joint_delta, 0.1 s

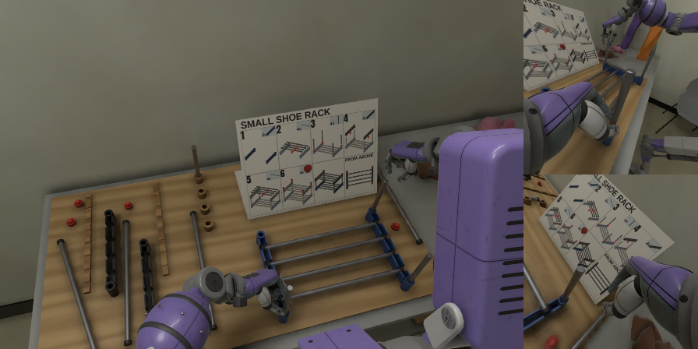R joints 104 59 -70 103 72 -63 19, 574 -217 157, 0 0 -100, 91 42 0, 11, tips 15 29 124, 15 65 126, 7 43 74, -10 40 66. L joints 72 86 -66 122 130 -48 -22, 315 187 93, -50 -46 -73, -70 71 3, 2, tips 15 -34 124, 16 -58 125, 7 -44 67, -10 -40 60. Torso joints 390. Base. Camera 18 352 982, 60 -19 -77, -26 -96 3

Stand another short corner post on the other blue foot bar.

R500500500500500500500499t500500500i500500500m500500500r500500500 L495497497496498504494498t501495499i501506498m500500500r500500500
